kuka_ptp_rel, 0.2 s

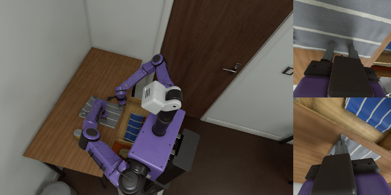R joints 103 60 42 116 62 64 -10, 403 -277 146, 0 0 -100, -76 65 0, 2. L joints 86 -14 56 59 -56 -71 7, 473 -111 132, 0 0 -100, -99 -14 0, 46. Torso joints 843. Base. Camera 60 375 1365, 13 -56 -82, -90 -41 14

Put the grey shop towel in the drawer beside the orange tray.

R: PTP_REL {A1 0.73, A2 1.10, A3 0.23, A4 0.64, A5 0.12, A6 0.51, A7 1.23}
R: GRIP(1.0)
